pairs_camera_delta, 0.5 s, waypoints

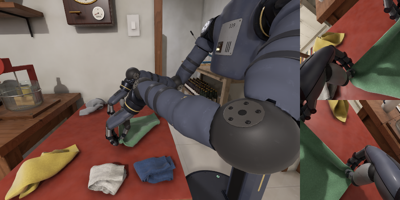R -159 83 696, 5 93 36, -88 21 -42, 3, tips 15 43 121, 22 60 125, 4 61 125, -13 55 121, -27 58 109. L -111 147 524, 6 94 35, 100 -6 0, 1, tips 17 -44 121, 21 -61 125, 4 -60 124, -12 -57 122, -28 -59 110. Base. Camera 1161, -3 -94 -35

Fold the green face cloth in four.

R: position x=+0 y=-6 z=+0 rotation rx=+0.1 ry=+0.2 rz=+0.3 grip=-3 thumb thumb_x=+2 thumb_y=+12 thumb_z=-5 index index_x=-2 index_y=-12 index_z=-4 middle middle_x=+0 middle_y=-5 middle_z=-2 ring ring_x=+0 ring_y=+0 ring_z=+0 little little_x=+0 little_y=-1 little_z=+0 | L: position x=+0 y=-5 z=-3 rotation rx=-0.1 ry=+0.0 rz=-0.2 grip=-1 thumb thumb_x=+1 thumb_y=-10 thumb_z=-4 index index_x=+0 index_y=+10 index_z=-3 middle middle_x=+0 middle_y=+4 middle_z=-1 ring ring_x=+0 ring_y=+1 ring_z=+0 little little_x=+0 little_y=+1 little_z=+0
